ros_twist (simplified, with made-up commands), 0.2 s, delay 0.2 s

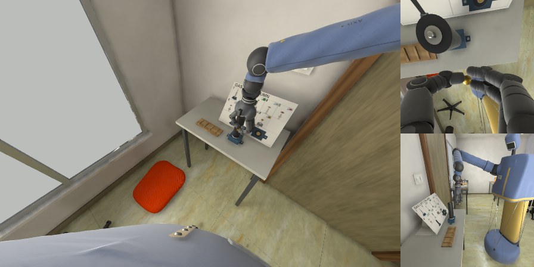R 686 -31 191, 0 0 -100, -57 -82 0, 6, tips 0 -16 158, 15 8 159, -15 16 160. Base. Camera 132 20 723, 64 20 -74, 30 -95 0

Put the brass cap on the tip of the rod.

twist: {linear: {x: 0.133, y: -0.003, z: 0.046}, angular: {x: 0.00, y: 0.00, z: 0.00}}
gripper: {position: 0.000}
thumb: {thumb_x: 0.000, thumb_y: 0.000, thumb_z: 0.000}
index: {index_x: 0.000, index_y: 0.000, index_z: 0.000}
middle: {middle_x: 0.000, middle_y: 0.000, middle_z: 0.000}
cmd_vel: {linear: {x: 0.000, y: 0.000}, angular: {z: 0.00}}
